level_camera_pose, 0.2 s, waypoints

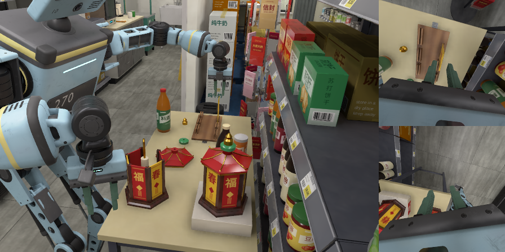R -178 460 534, 0 100 0, -95 0 -31, 39. L 156 534 1447, 2 100 0, 99 -3 -16, 25. Base. Camera 701, 1 44 90, 100 -2 0
R455615384500600500405500469039 L539633612502600500599497484025 B500500500

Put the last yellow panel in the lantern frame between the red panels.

L539636611
